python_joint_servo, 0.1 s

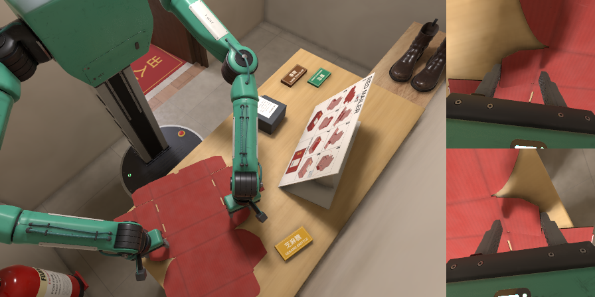R joints 75 48 -110 89 82 -53 64, 580 -306 35, 3 9 -100, -35 -93 -10, 62. L joints 66 3 -89 47 78 -71 25, 686 -15 37, -3 -10 -99, -34 -94 10, 62. Torso joints 760. Base. Camera 918 -222 994, -41 30 -86, 69 72 -8
right.servo_j([1.301, 0.841, -1.921, 1.549, 1.427, -0.934, 1.121])
right.gripper.move(0.062)
left.servo_j([1.149, 0.048, -1.562, 0.820, 1.357, -1.232, 0.441])
left.gripper.move(0.062)
torso.move(0.760)
base.move(0.000, 0.000, 0.000)

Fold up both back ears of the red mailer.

right.servo_j([1.312, 0.853, -1.886, 1.579, 1.458, -0.916, 1.111])
right.gripper.move(0.060)
left.servo_j([1.154, 0.059, -1.521, 0.867, 1.392, -1.246, 0.445])
left.gripper.move(0.060)
